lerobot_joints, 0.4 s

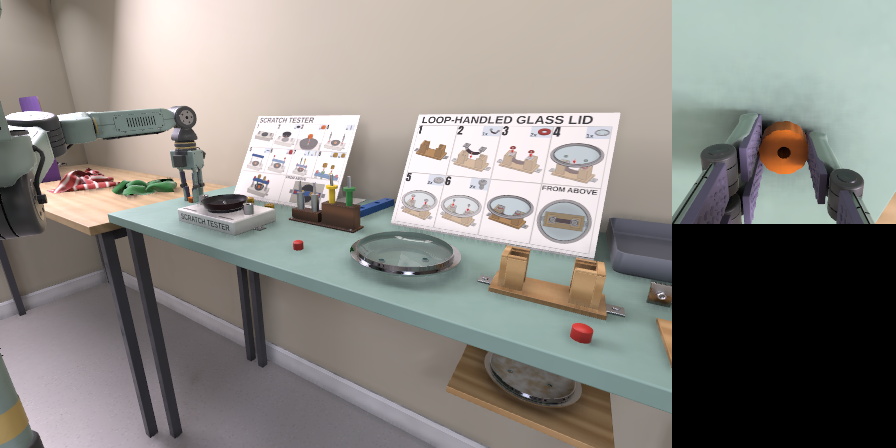R joints -54 104 90 74 77 94 -27, 808 162 21, 0 0 -100, -10 100 0, 29. Torso joints 611. Base. Camera -68 -664 274, 89 33 -31, 34 -94 -2
{"j1.pos": -53.5, "j2.pos": 103.7, "j3.pos": 89.9, "j4.pos": 74.3, "j5.pos": 76.8, "j6.pos": 93.9, "j7.pos": -27.0, "grip.pos": 25, "t1.pos": 611.3, "forward.pos": 0.0, "left.pos": 0.0, "turn_left.pos": 0.0}

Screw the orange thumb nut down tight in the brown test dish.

{"j1.pos": -53.6, "j2.pos": 107.7, "j3.pos": 87.5, "j4.pos": 75.7, "j5.pos": 73.4, "j6.pos": 96.8, "j7.pos": -35.0, "grip.pos": 18, "t1.pos": 611.4, "forward.pos": -0.2, "left.pos": 0.1, "turn_left.pos": 0.0}
